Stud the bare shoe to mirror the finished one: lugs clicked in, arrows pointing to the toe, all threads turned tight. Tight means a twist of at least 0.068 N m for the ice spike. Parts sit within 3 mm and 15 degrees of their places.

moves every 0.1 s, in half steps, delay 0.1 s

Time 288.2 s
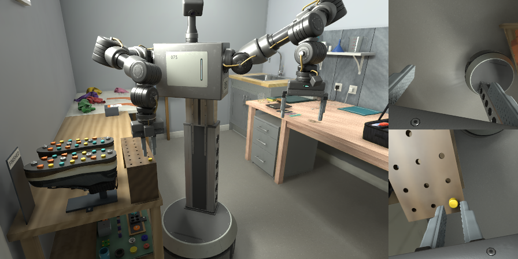C520 R455598449500600499594500534022e415507490 L592564449500600500406500533110e625473496

hold
hold
hold
R499498502
hold
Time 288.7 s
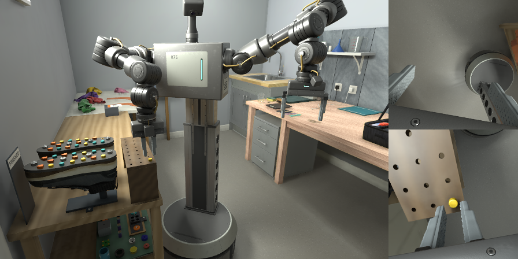C520 R456598449500600499594500534022e415507490 L592564449500600500406500533110e625473496

R500498500
hold
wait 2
R500512500
R500522500
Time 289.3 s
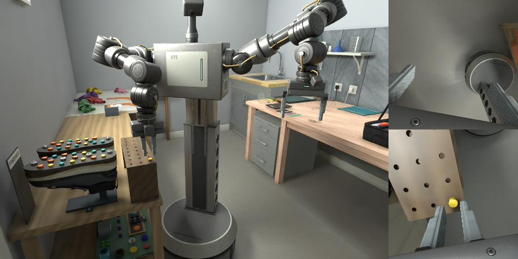C520 R456597449500600499594500534022e415507490 L592564449500600500406500533110e625473496

R500526500
R500522500
R499516502500502500500
R499510502500502500478
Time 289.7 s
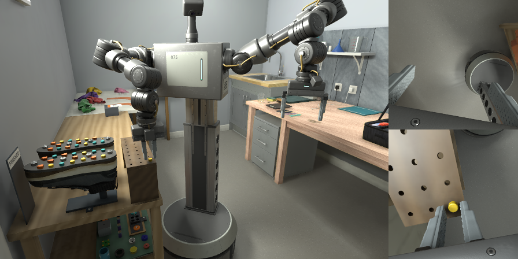C520 R456602449500600499594500534022e416510490 L592564449500600500406500533110e625473496

hold
hold
hold
hold
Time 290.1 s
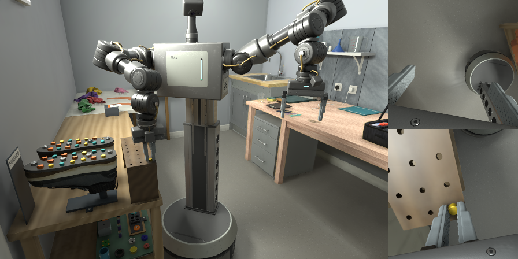C520 R456603449500600499594500534012e416511490 L592564449500600500406500533110e625473496

R497488501
R494472504
R478448515
R457434529e451434523
R429440550e423426537
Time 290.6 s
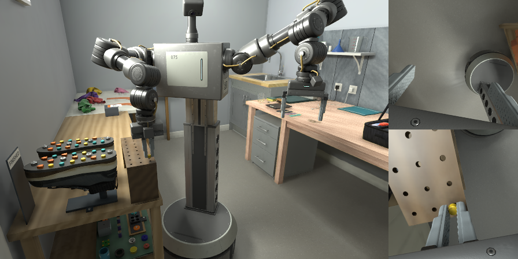C520 R454598450500600499594500534012e413508491 L592564448500600500406500533110e625473496

R407456565e402442547
R395478573503500499500
R393492572
R395502573
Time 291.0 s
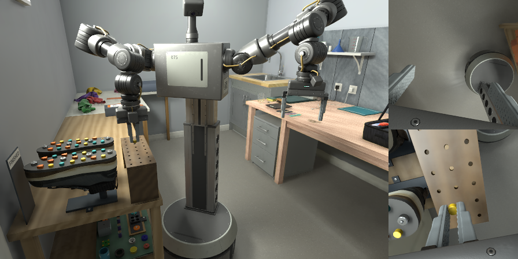C520 R437588462500600499594500534012e394496500 L592564449500600500406500533110e625473496

R395502573
R399504572
R398506572e415498577
R403506569
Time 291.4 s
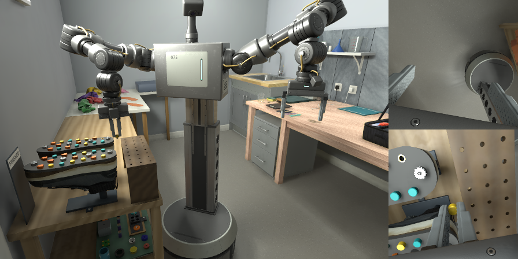C520 R416589476501600500594500534012e373496513 L592564449500600500406500533110e625473496

R414504559
R441504540
R466504523
hold
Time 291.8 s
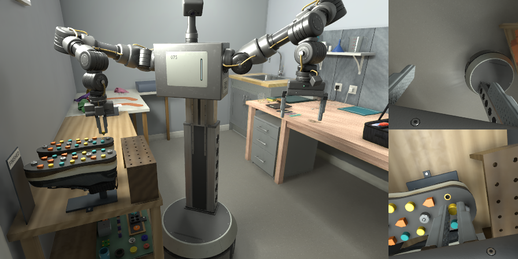C520 R399590488501600500594499534012e359496528 L592564449500600500406500533110e625473496

R499500502
hold
hold
hold
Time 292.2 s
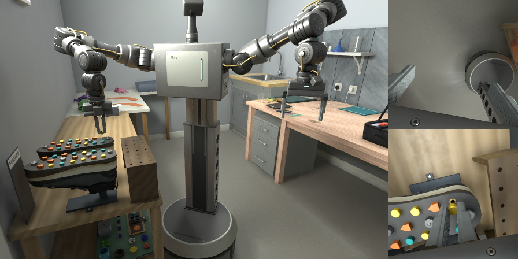C520 R398590489500600500594500534012e358497529 L592564449500600500406500533110e625473496

R497510501
R500518500
R500524500
R500520500
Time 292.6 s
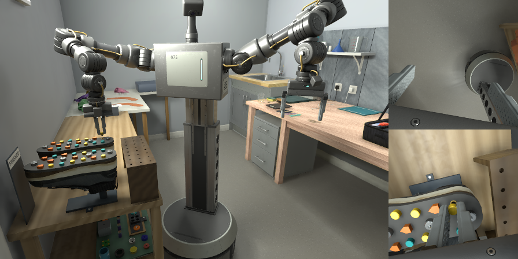C520 R397592490500600500594500534012e358498529 L592564449500600500406500533110e625473496

R500516500
R500512500
hold
hold
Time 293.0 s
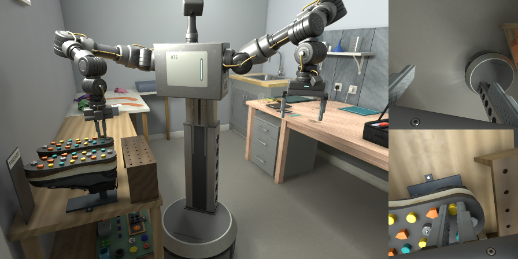C520 R398595489501600500594500534012e358500528 L592564449500600500406500533110e625473496

R499502502
hold
R499504502500500500510
R499504502500500500505
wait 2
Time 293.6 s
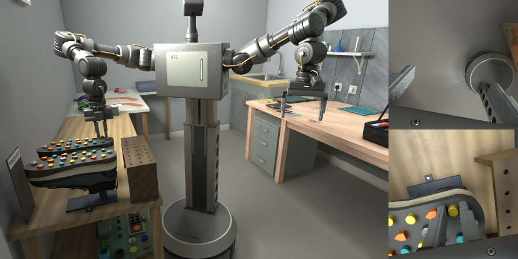C520 R397596490500600500594500534018e358501528 L592564449500600500406500533110e625473496

R500492500
R500484500
R500480500
R500486500
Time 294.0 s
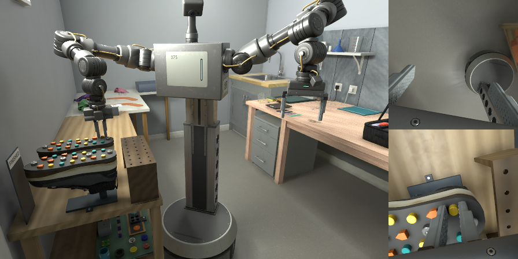C520 R397595490500600500594500534017e358500529 L592564449500600500406500533110e625473496

R501492498500500500483
hold
R500500500
R500504500
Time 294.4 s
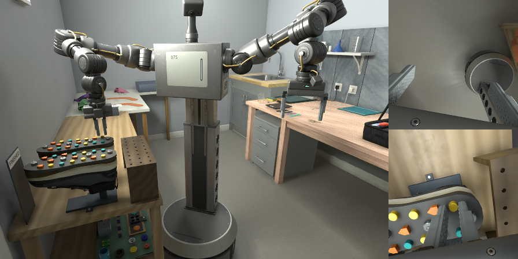C520 R397593489500600500594500534012e358499529 L592564449500600500406500533110e625473496

R499508502
R500512500
R500520500
R500532500e504514491
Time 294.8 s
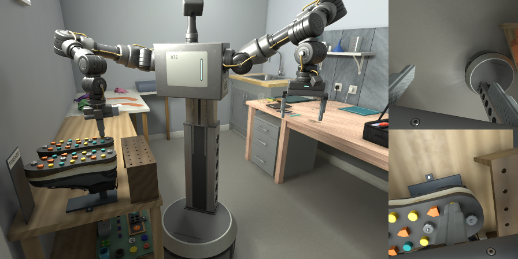C520 R397594489500600500594500534000e358500529 L592564449500600500406500533110e625473496

R500538500
hold
R500522500
R500498500
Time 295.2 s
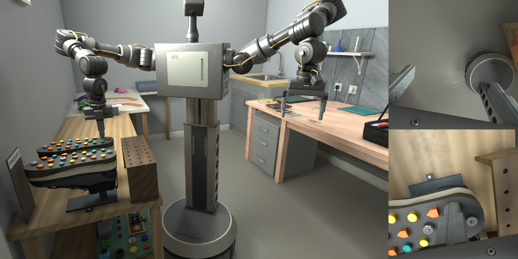C520 R397594490499600498594501534000e358499528 L593564450500600500406500533110e625473496

R500486500
R500484500
hold
hold
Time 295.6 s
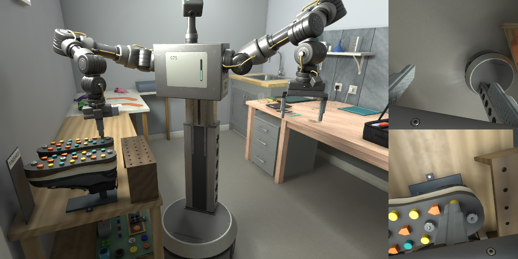C520 R397593489500600500594500534000e358498529 L592564448500600500406500533110e625473497

hold
R499496497500500500530
R498488499
R500470500
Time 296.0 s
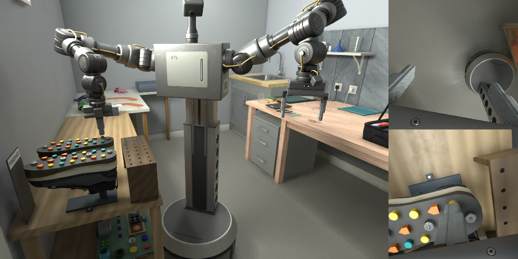C520 R397592489500600500594500534000e358498529 L592564449500600500406500533110e625473497

R503454503500498500540
R505440504500492500529
R510436507500484500500
R517434512500468500500
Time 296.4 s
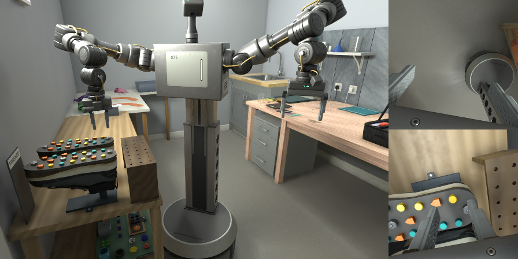C520 R398584490500600500593500536049e359493531 L592564449500600500406500533110e625473497

R525434517500454500500e520436515
R531434520502446501500e526426515
R534436521502444501500e526434515
R534448523500442500500e520454515
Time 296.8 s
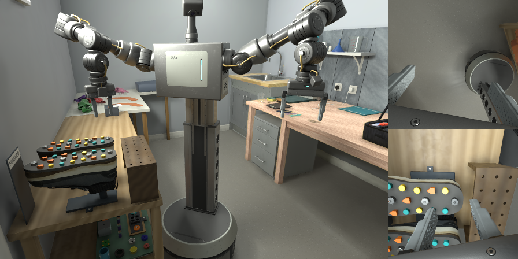C520 R402570493500600499579500561050e362481535 L592564449500600500406500533110e625472496

R532462522500442500500
R529480519500446500500
R526492515500454500500
R517500512500468500500
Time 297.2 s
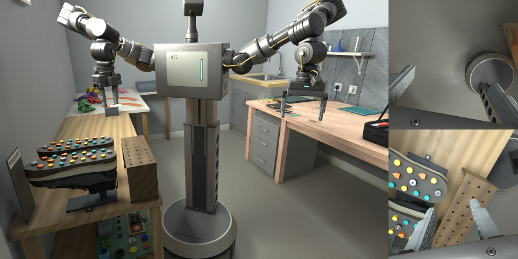C520 R409562497500600499549501587050e365473537 L592564449500600500406500533110e625473496

R510500507502482501500
hold
R502500501501498498500
hold
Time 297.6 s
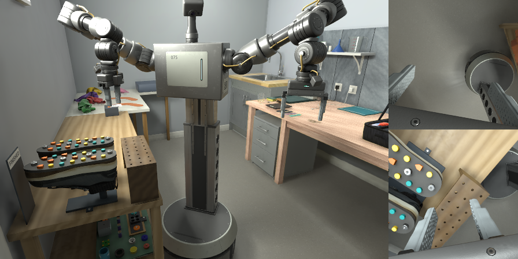C520 R412562499500600500534500594050e366472536 L592564449500600500406500533110e625473496

hold
hold
hold
hold
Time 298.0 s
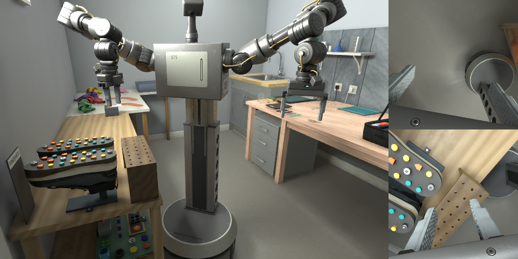C520 R412562499501600500534500594050e366473536 L592564449500600500406500533110e625473496

hold
hold
hold
hold
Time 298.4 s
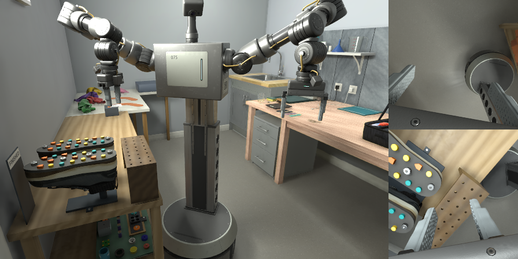C520 R412562499500600500534500594050e366473536 L592564449500600500406500533110e625473496

hold
hold
hold
hold
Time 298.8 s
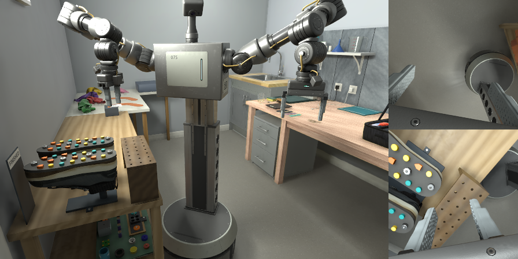C520 R412562499501600500534500594050e366473536 L592564449500600500406500533110e625473496

done
